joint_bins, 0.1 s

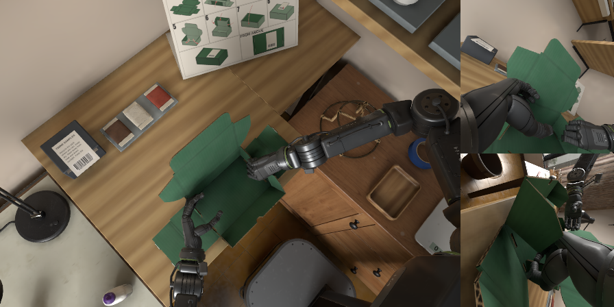R joints 76 49 -102 109 45 -25 -19, 534 -99 28, 62 -3 -78, 1 100 -3, 0, tips 17 30 91, 16 41 91, 5 38 53, -8 36 47, -19 35 43. L joints 58 54 -92 100 65 20 82, 531 81 100, 3 -99 -12, -100 -2 -8, 53, tips 13 -7 105, 18 -72 105, 3 -72 105, -11 -73 102, -20 -74 91. Torso joints 798. Base. Camera 442 169 943, 17 -26 -95, -72 -69 6

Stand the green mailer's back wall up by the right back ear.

128 128 128 127 129 128 128 0 128 128 128 128 128 128 128 128 128 128 128 128 128 128 128 128 127 127 126 127 129 129 167 128 128 128 128 128 128 128 128 128 128 128 128 128 128 128 128 128 128 128
